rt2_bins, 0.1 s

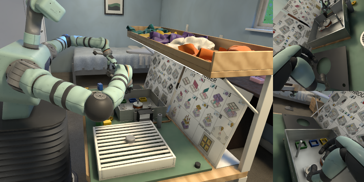R 504 -44 112, -22 29 -93, 78 62 1, 19, tips 14 17 91, 14 62 92, 5 37 63. L 498 285 146, 1 0 -100, -64 77 0, 19, tips 14 -17 90, 14 -61 92, 5 -36 62. Base. Camera 296 -978 521, 27 89 -37, 96 -27 4

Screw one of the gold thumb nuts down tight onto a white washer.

0 126 126 130 127 126 138 194 128 128 128 128 128 128 128 128 128 128 128 128 128 128 128 194 128 128 128 128 128 128 128 128 128 128 128 128
